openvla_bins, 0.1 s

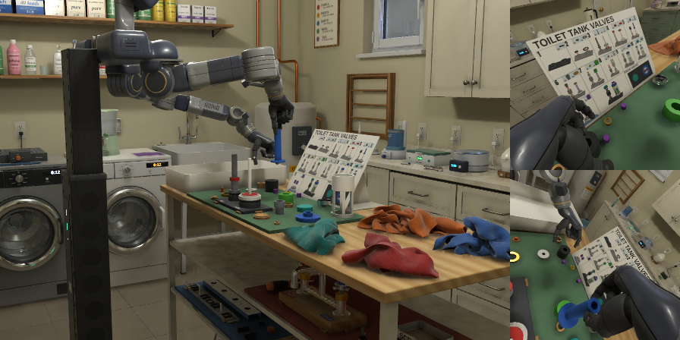R 81 -142 2029, 1 99 15, 39 -14 91, 10, tips 15 29 125, 15 63 125, 7 45 62, -10 42 56, -22 42 51. L 47 -34 2317, 7 96 -29, -99 2 -16, 49, tips 15 -3 124, 15 -91 125, 7 -44 74, -10 -40 66, -21 -39 60. Base. Camera 451, 0 -99 -15

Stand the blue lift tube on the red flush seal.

114 123 120 128 128 128 0 128 128 128 128 128 128 128 128 128 128 128 128 128 128 128 132 137 137 129 121 126 131 128 128 128 128 128 128 128 128 128 128 128 128 128 128 128 128 128 128
